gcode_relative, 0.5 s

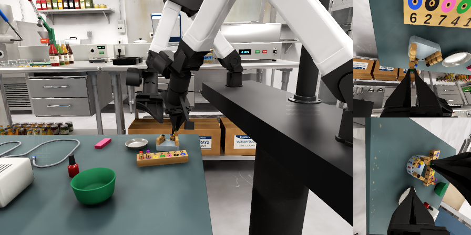R 374 -162 72, 10 70 -70, 0 71 71, 0. L 332 -85 68, 9 -56 -82, 98 20 -2, 9. Camera 417 633 325, -12 -95 -29, -99 13 -2

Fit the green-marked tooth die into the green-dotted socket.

T2 G91 G1 X-0.4 Y0.1 Z-5.5 A0.0 B0.0 C0.0 S6.3
